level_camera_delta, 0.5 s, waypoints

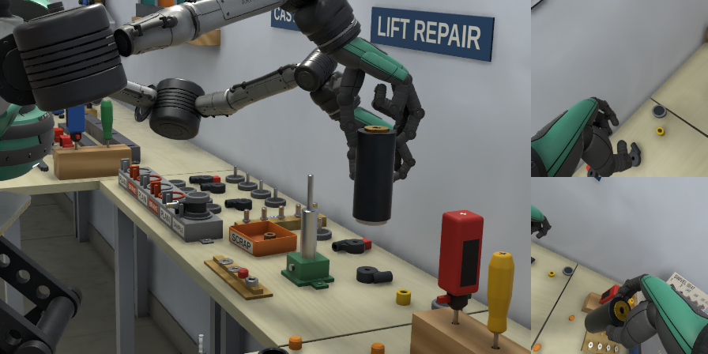R 149 210 1119, 2 100 -2, 98 -1 18, 44, tips 15 17 124, 23 76 125, 6 77 125, -10 43 56, -22 41 51. L 200 346 1409, 4 100 -8, -99 3 -16, 16, tips 17 -25 106, 17 -68 108, 7 -44 74, -10 -40 66, -22 -39 60. Camera 535, 0 23 97, 100 -2 0

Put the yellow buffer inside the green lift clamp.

R499498500500500500485t501525494i499489498m500487496r500500500l501499501 L538605450497485503501t500500500i500500500m500500500r500500500l500500500
